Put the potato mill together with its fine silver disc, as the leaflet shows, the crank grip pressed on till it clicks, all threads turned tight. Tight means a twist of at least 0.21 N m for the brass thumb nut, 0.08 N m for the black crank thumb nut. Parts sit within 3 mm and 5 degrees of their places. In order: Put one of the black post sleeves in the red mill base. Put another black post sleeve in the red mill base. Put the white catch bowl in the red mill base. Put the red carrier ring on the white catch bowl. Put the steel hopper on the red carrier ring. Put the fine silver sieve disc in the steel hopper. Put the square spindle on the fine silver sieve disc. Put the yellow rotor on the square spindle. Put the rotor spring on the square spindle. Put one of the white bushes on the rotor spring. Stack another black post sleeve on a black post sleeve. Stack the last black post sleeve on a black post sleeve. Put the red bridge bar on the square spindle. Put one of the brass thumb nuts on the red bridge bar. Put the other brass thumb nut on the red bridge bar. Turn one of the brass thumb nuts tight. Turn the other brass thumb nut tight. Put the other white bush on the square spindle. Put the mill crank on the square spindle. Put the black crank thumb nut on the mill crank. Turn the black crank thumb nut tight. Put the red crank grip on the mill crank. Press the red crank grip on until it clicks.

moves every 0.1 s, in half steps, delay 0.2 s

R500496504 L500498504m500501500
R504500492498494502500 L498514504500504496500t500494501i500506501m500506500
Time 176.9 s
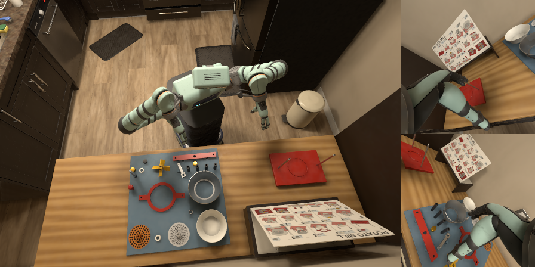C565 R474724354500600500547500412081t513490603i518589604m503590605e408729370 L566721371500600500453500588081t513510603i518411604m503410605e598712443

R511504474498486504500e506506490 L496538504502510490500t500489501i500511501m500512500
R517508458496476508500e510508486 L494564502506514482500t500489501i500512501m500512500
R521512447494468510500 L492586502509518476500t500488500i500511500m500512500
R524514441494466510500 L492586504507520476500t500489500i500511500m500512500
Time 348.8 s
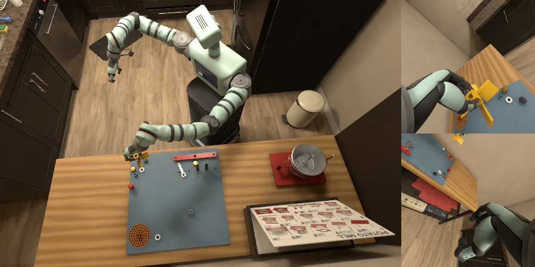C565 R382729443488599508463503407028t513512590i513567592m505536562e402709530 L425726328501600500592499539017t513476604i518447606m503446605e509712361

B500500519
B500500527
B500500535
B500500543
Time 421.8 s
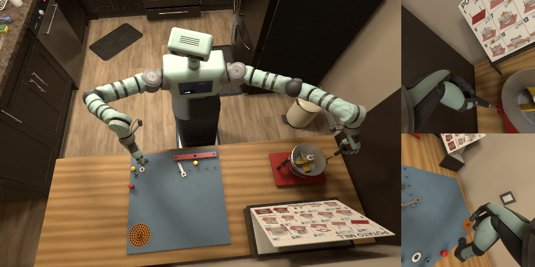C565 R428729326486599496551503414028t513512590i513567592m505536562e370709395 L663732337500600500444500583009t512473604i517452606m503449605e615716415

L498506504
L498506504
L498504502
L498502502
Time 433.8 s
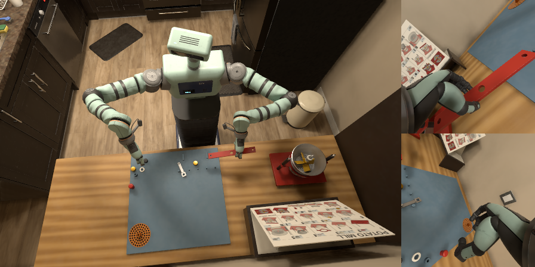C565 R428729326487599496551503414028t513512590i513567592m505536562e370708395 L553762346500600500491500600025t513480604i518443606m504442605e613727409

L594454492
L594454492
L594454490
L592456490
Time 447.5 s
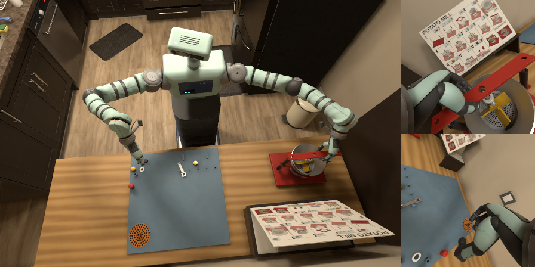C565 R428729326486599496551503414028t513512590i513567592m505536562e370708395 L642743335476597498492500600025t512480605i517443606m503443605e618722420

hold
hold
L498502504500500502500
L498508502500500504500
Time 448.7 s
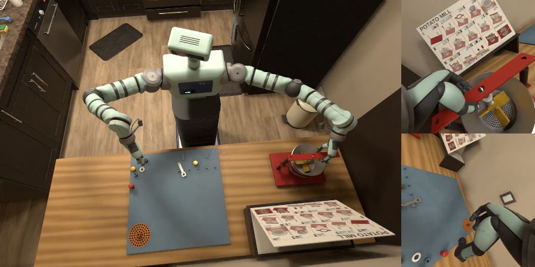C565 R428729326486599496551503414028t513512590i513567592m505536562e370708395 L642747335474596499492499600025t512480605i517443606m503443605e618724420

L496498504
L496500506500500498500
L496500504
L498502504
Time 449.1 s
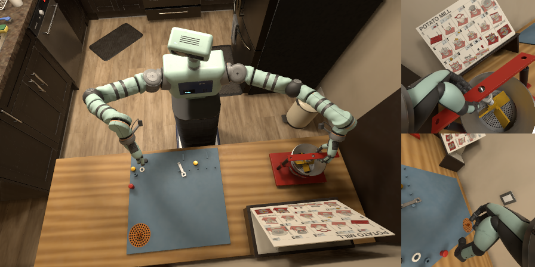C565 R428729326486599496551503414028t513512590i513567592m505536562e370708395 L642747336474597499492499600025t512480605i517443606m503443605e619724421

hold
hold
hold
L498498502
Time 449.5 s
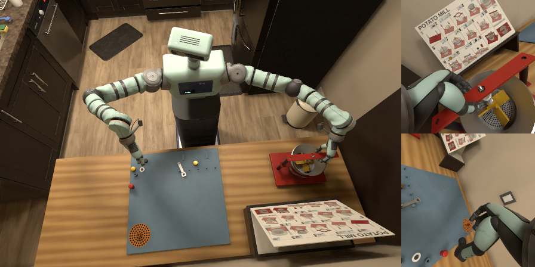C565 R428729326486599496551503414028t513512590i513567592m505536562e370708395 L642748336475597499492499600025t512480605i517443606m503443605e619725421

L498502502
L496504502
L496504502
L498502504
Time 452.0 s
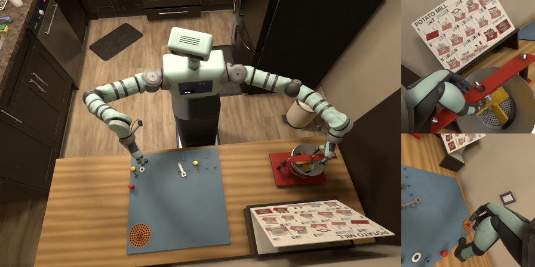C565 R428729326486599496551503414028t513512590i513567592m505536562e370708395 L642753336474597499492499600038t512486605i517436606m503436605e619727422

Li501499500
hold
L500492502
L502476502
L502454502
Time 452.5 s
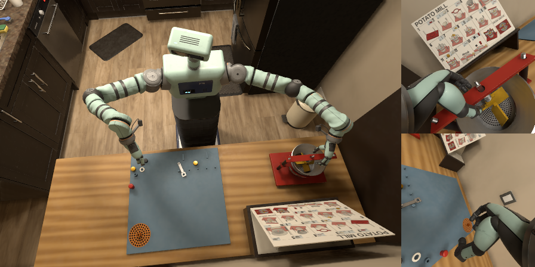C565 R428729326486599496551503414028t513512590i513567592m505536562e370708395 L642752336474597499492499600043t512489605i518433606m503433605e619726422

L500426502
L490408504500502498500t501500500
L458422505500504498500
L428450506498504496500
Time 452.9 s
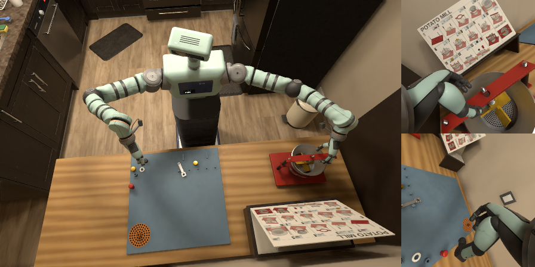C565 R428729326486599496551503414028t513512590i513567592m505536562e370708395 L643741335474597499493499600043t512489605i518433606m503433605e617720418

L410488506498506496500e517494544
L400518507500508496500
L396532507500508496500
L394534507498508498500
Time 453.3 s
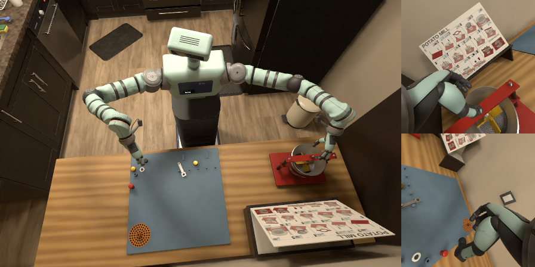C565 R428729326486599496551503414028t513512590i513567592m505536562e370708395 L624734336479598499497500600043t513489605i518433606m503433605e620718427

L394534507498508498500
L396534507500508496500
L396534507500508496500
L396532505500508498500
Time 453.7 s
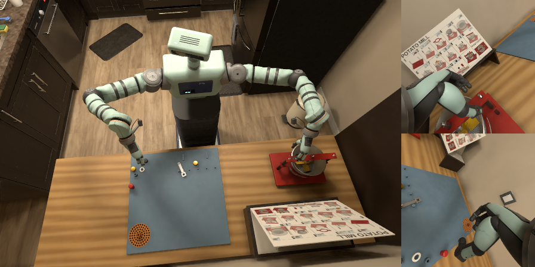C565 R428729326486599496551503414028t513512590i513567592m505536562e370708395 L604741337482598500502501600043t513489605i518433606m503433605e621718431

L396532505500508498500
L396532507498508496500
L398532507498506496500
L398530507500506496500
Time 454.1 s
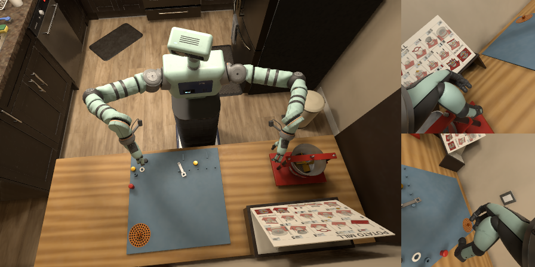C565 R428729326486599496551503414028t513512590i513567592m505536562e370708395 L581749338485599501507501600043t513489605i518433606m503433605e620722426

L398530507500508496500
L398532505498508496500
L398532505498508496500
L398530507500508498500
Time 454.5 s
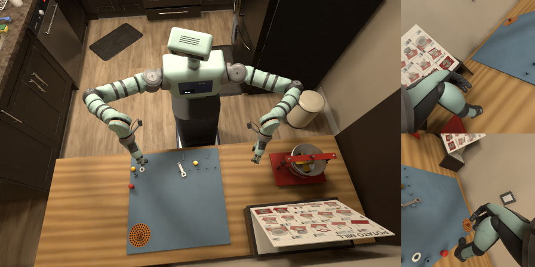C565 R428729326486599496551503414028t513512590i513567592m505536562e370708395 L559757339489599501512501599043t513489605i518433606m503433605e616727414

L400530507500508496500
L400532507498506496500
L398532507498506496500
L398530507500508496500
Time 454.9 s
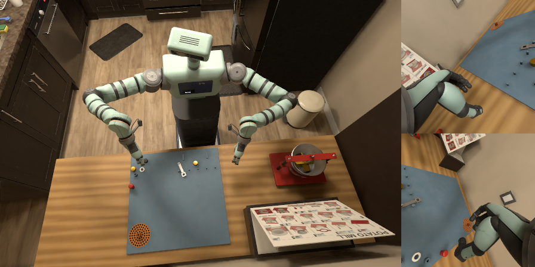C565 R428729326486599496551503414028t513512590i513567592m505536562e370708395 L534765340493600500518501598043t513489605i518433606m503433605e606733399

L400530505500508496500
L400530505498506496500
L400532507498506496500
L402532507498508496500
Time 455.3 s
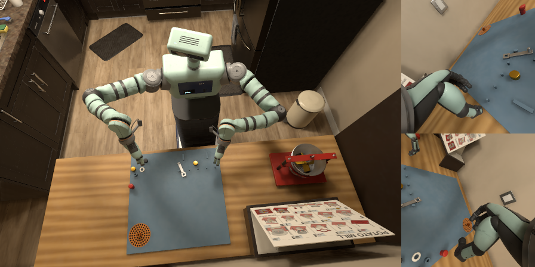C565 R428729326486599496551503414028t513512590i513567592m505536562e370708395 L514772341496600501523500597043t513489605i518433606m503433605e589738385

L408536508498508498500
L422542506500506498500
L454544505
L488540504
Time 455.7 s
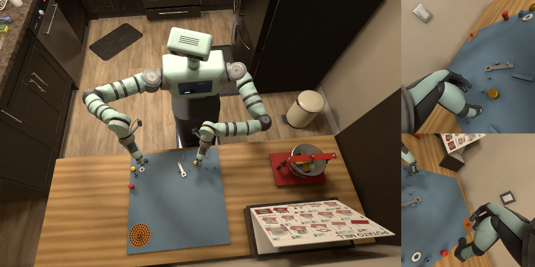C565 R427730326486599496551503414028t513512590i513567592m505536562e370708395 L492780342500600500528500596043t513489605i518433606m503433605e571743378

L504524504
L504506502
hold
hold
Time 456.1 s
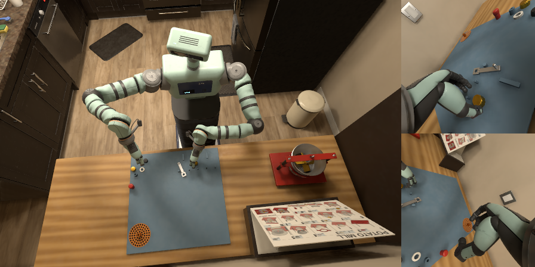C565 R428729326486599496551503414028t513512590i513567592m505536562e370708395 L489788342500600500529500596043t513489605i518433606m503433605e569747378

hold
hold
L506496502
L508496500
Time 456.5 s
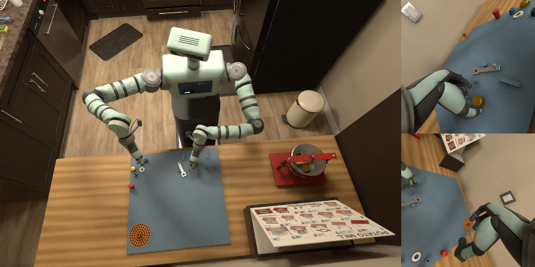C565 R427730326487599496551503414028t513512590i513567592m505536562e370708395 L488788342500600500529500596043t513489605i518433606m503433605e569747378

hold
L502498502
hold
hold
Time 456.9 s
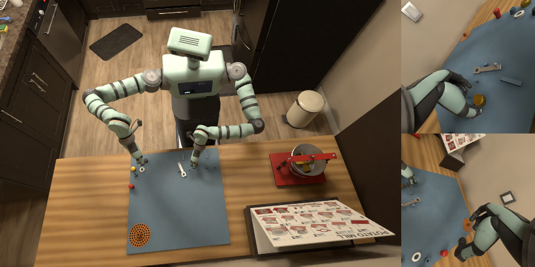C565 R427730326487599496551503414028t513512590i513567592m505536562e370708395 L489788342500600500529500596043t513489605i518433606m503433605e570747378

L502514502498500500500t500498500i500502500m501500500
L502530502t500492499i500506499m501503500
L502532502t500496500i500503500m500501500
L502526502t499500500i500499500
L502514502t500503500
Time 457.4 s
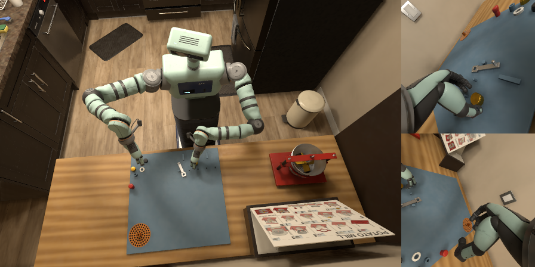C565 R427730326486599496551503414028t513512590i513567592m505536562e370708395 L489793342500600500529500596037t513485604i518436605m504434605e570751379

hold
Lt500501500
hold
Lt500497500i500503500m500503500
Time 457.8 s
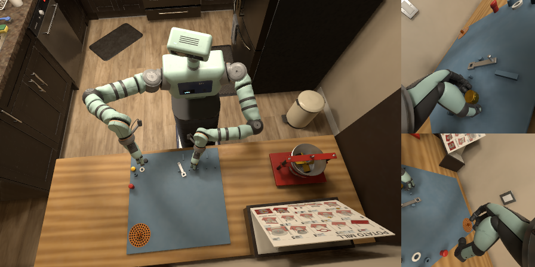C565 R427729326487599496551503414028t513512590i513567592m505536562e370708395 L489796342500600500529500596040t513487604i518434606m503434605e570752380

Lt500495500i500506500m500505500
hold
Lt500496500i500506500m500505500
Lt500496500i500506500m500505500
Lt500496500i500506500m500505500
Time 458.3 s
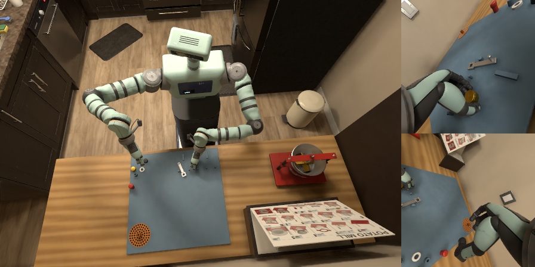C565 R427730326487599496551503414028t513512590i513567592m505536562e370708395 L489796342500600500529500596029t513482604i518441606m503440605e570752380

Lt500496500i500506500m500505500
Lt500496500i500506500m500505500
Lt500501500i500501499m500505500
Lt500496499i500503499m500500499
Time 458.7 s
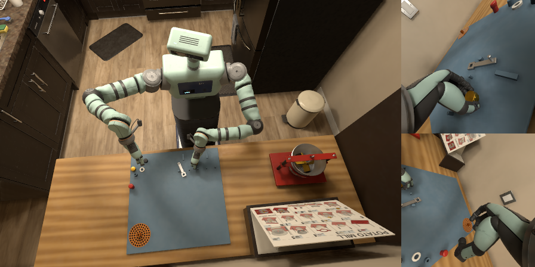C565 R427729326487599496551503414028t513512590i513567592m505536562e370708395 L489796342500600500529500596021t513480605i518446606m503445606e570752380

L502498502t500491498i499505498m500500499
Lt501487497i499507498m500501499
L502494502m501503499
L502478502i500508498m501504499
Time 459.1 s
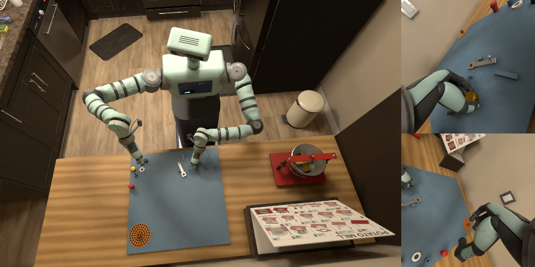C565 R427730326487599496551503414028t513512590i513567592m505536562e370708395 L489796342500600500529500596020t513479604i518447605m503445605e570752380

L508458502500498500500
L538450499500492500500
L572452498500484500500
L592454496500480500500
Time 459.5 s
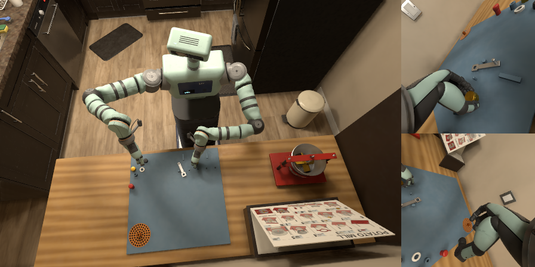C565 R427730326487599496551503414028t513512590i513567592m505536562e370708395 L493789341500600500526500596019t513478604i518447606m504445605e573748379

L596456494500480500500
L596456494500480500500
L596456494500478498500
L596456494500478498500
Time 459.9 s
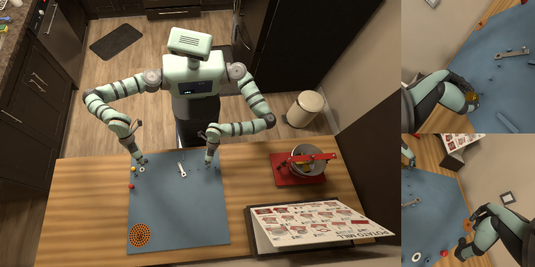C565 R428729326487599496551503414028t513512590i513567592m505536562e370708395 L513780340499600500512500599019t513478604i518447606m504445605e588741385

L598456495500480500500
L598458495500480500500
L598458495500478498500
L596456496500478498500
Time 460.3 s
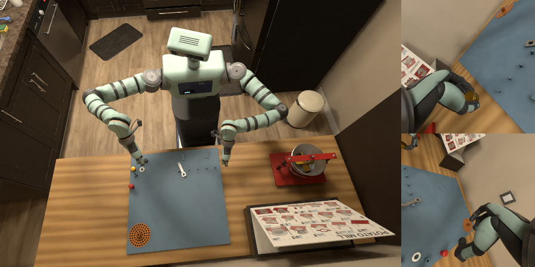C565 R428729326487599496551503414028t513512590i513567592m505536562e370708395 L534771338500600499496501600019t513478604i518447606m504445605e601733394

L594456496500478500500
L594458494500480500500
L596458494502480498500
L596456494502478500500
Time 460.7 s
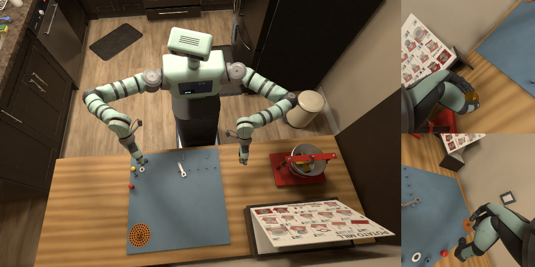C565 R428729326487599496551503414028t513512590i513567592m505536562e370708395 L555762337500600499480500598019t513478604i518447606m504445605e611725405

L594456494500478500500
L594458496498480498500
L594458496500480498500
L594456494500478500500
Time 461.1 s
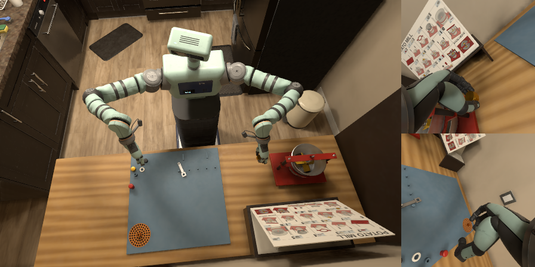C565 R428729326486599496551503414028t513512590i513567592m505536562e370708395 L577753335500600500464500593019t513478604i518447606m504445605e616719415

L594456494500478498500
L592458496500480498500
L586462496500482500500
L562482498498486498500
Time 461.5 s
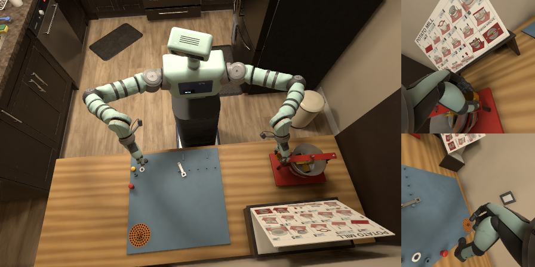C565 R428729326486599496551503414028t513512590i513567592m505536562e370708395 L598744334499600501450499587019t513478604i518447606m504445605e618715421

L538500499498490498500t502489498
L516504500
hold
hold
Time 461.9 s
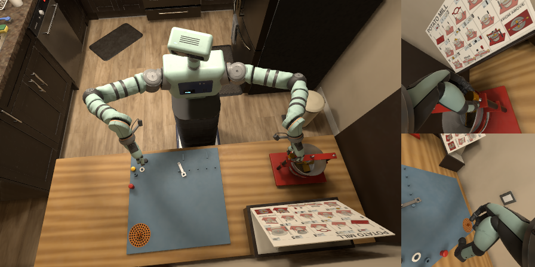C565 R428729326486599496551503414028t513512590i513567592m505536562e370708395 L608743333500600500443500582019t513478605i518447606m504445605e618715422

hold
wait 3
L496496504
hold
hold
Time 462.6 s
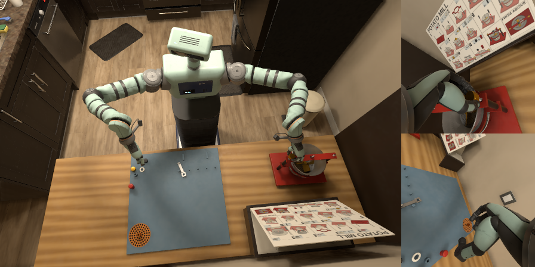C565 R428729326486599496551503414028t513512590i513567592m505536562e370708395 L607743333500600500443500582019t514478605i518447606m504445605e618715422

hold
L498504500
L498512498
L498512500
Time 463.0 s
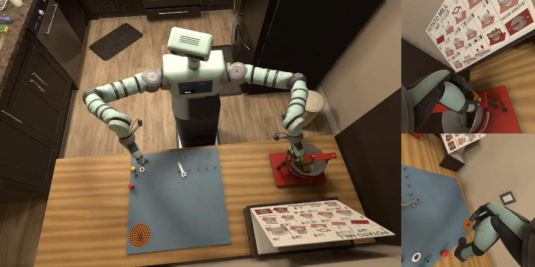C565 R428729326486599496551503414028t513512590i513567592m505536562e370708395 L607744333500600500443500582019t514478605i518447606m504445605e618715422

L500510502
L500508502
L500510502500508500500
L498512502502546500500
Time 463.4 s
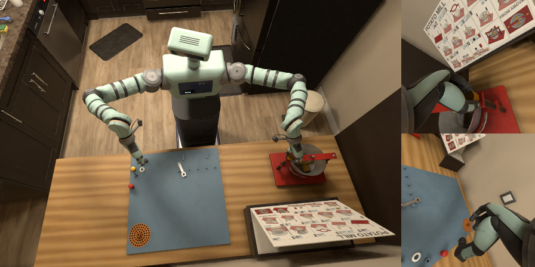C565 R428729326486599496551503414028t513512590i513567592m505536562e370708395 L607746333500600499444500583019t514478605i518448605m504445605e618716422

L498508504502586500500
L500504506500604500500
L502500508498610502500
L500496506498610502500i499506498m500505498
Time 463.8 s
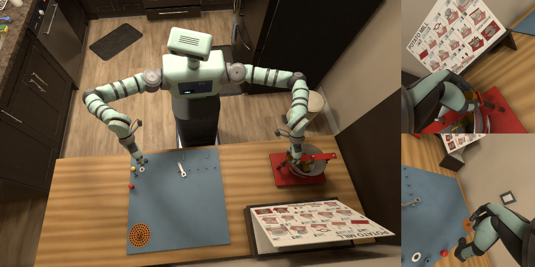C565 R428730326486599496551503414028t513512590i513567592m505536562e370709395 L606748333501600501504499600019t514477605i518448605m504444605e620718427

L500494504498602500500
L498496504498564500500
hold
L500496504500504500500
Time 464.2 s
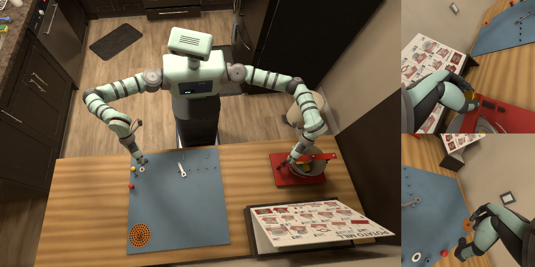C565 R428729326486599496551503414028t513512590i513567592m505536562e370708395 L606748333500600499558500581019t514477605i518448605m504445605e619723421

hold
L498496502
L498494502t499490497
L498484502500498500500
L500476502500494500500
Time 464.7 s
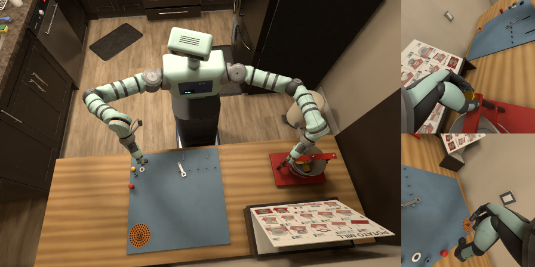C565 R428729326486599496551503414028t513512590i513567592m505536562e370708395 L606748334500600500560500580019t514477605i518448605m504445605e619724421

L500480502500484500500
L498488502500474500500
L500492502500466500500
L500494502500464500500
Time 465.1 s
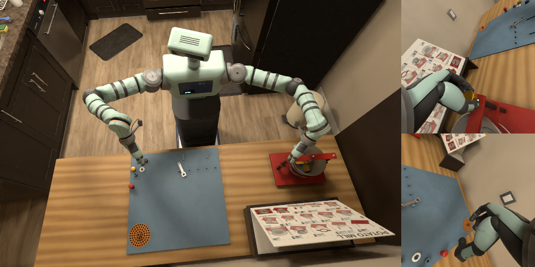C565 R428729326486599496551503414028t513512590i513567592m505536562e370708395 L606745333500600500550500586019t513478604i518448605m504445605e619721422

L500496502500462500500
L498496502500462500500
L498496502498464500500
L500496502498464500500
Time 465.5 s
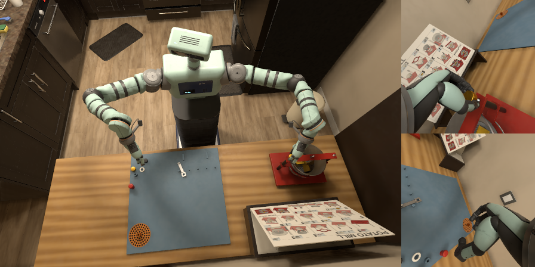C565 R428729326486599496551503414028t513512590i513567592m505536562e370708395 L607744333500600500527500596019t513478604i518448605m504445605e620719426

L500496502500462500500
L500494502500462500500
L500494502500462500500
L498496502500462500500
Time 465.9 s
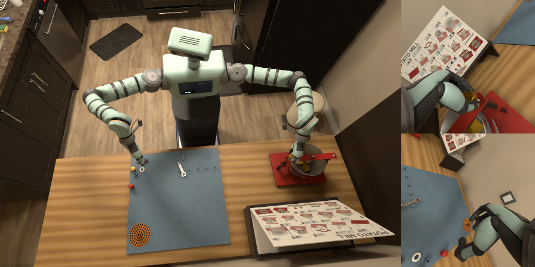C565 R428729326486599496551503414028t513512590i513567592m505536562e370708395 L607744333500600500495500600019t513478604i518448605m504445605e620716427

L498496500500462500500
L500494500500462500500
L500496502500464500500
L498496502500464498500
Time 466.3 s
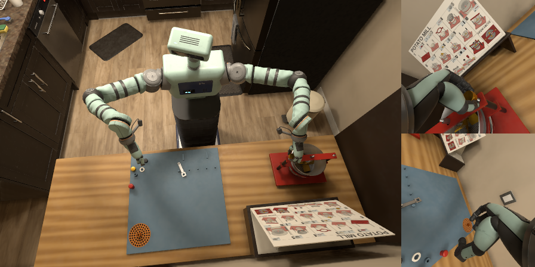C565 R428729326486599496551503414028t513512590i513567592m505536562e370708395 L607744333500600500470500595019t513478604i518448605m504445605e619715425

L500496502500468498500
L500496502500476500500
L498494502500486500500
hold
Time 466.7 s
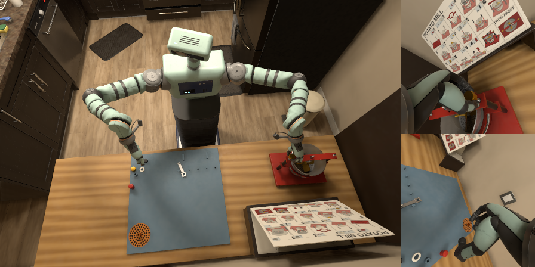C565 R428729326486599496551503414028t513512590i513567592m505536562e370708395 L607744333500600500447500585019t513478604i518448605m504445605e618715422

hold
hold
L498506502
L498516502
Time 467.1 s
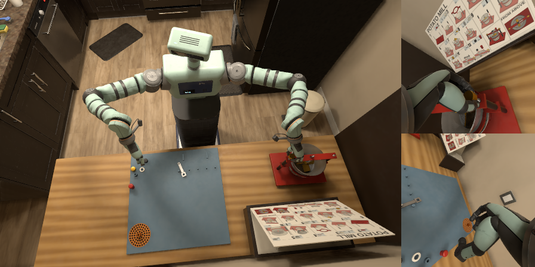C565 R428729326486599496551503414028t513512590i513567592m505536562e370708395 L607744333500600500443500582019t513478604i518448605m504445605e618715422

L498516502
L498512502
L498508502
L500512502500506502500
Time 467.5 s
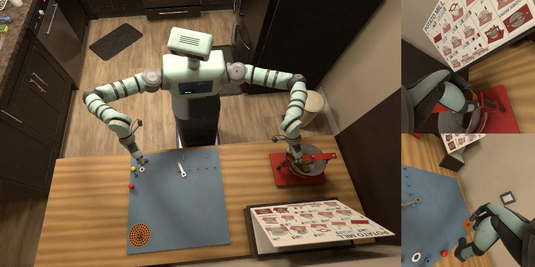C565 R428729326486599496551503414028t513512590i513567592m505536562e370708395 L606747332501600500443501582018t513477604i518448605m504445605e618716422

L500512502500534502500
L500506504500564500500
L500498506500580500500t500494499i500505499m500502500
L500496508500582500500
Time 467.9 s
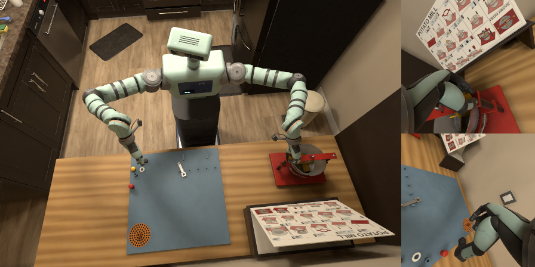C565 R428730326486599496551503414028t513512590i513567592m505536562e370709395 L606749332500600500466500594006t513469602i517453604m504449604e620717426

L500496506498582500500
L498496504500582502500t500498500i500503500m500502500
L500496504500578502500t500497499m500503500
L500498504498550500500i500503499
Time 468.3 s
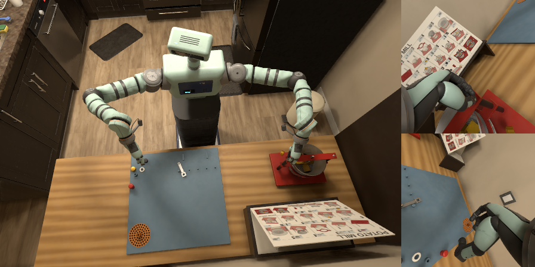C565 R428729326486599496551503414028t513512590i513567592m505536562e370708395 L606749334499600500534500594001t513467602i518456604m504450604e620720426

Lt500496499i500503499m500503500
Lt500499500i500502500m500501500
L498496504500500500500t499502501i500499501m500500501
hold
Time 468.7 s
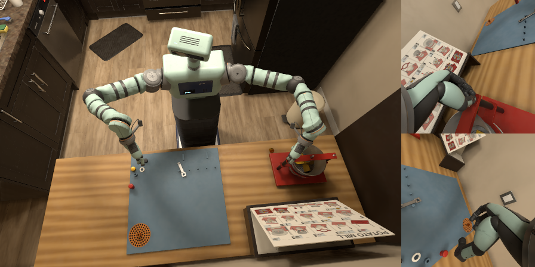C565 R428729326486599496551503414028t513512590i513567592m505536562e370708395 L606749334499600500547501588000t514467602i518457604m504452604e620722424

Lt500501501i500501500m500501500
Lt500499500
Lt500499500i500501500
Lt500503501i500496501m500498500
Lt500508501i500489501m500493500
Lt500511501i500486501m500490500
